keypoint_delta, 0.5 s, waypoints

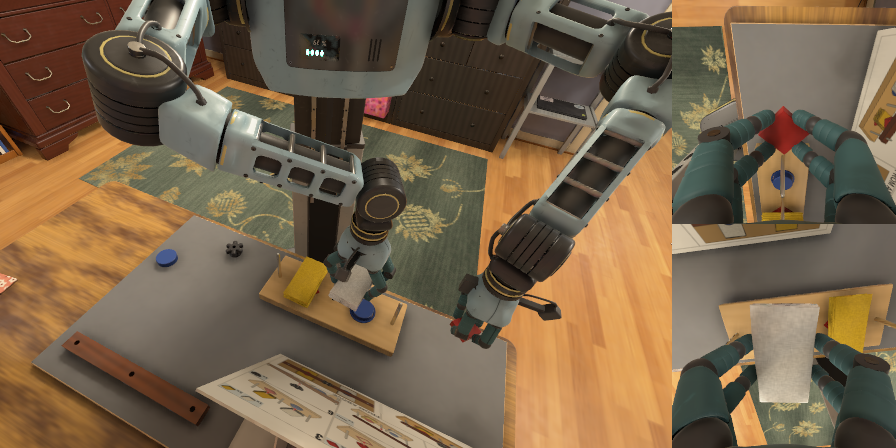R 78 493 330, -1 100 1, -87 -1 49, 51, tips 19 -33 131, 19 34 131, -19 34 131, -19 -34 131. L 278 512 255, 0 100 -1, -40 0 -92, 16, tips 19 16 130, 19 -16 130, -19 -16 130, -19 16 130. Base. Camera 651, 6 72 69, 100 -8 0

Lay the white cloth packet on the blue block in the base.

R528511501491500511512501486t500508499i500487498m500488498r500512498 L500500500506500514494500486t499493498i501511496m501511496r501489496 B500500500
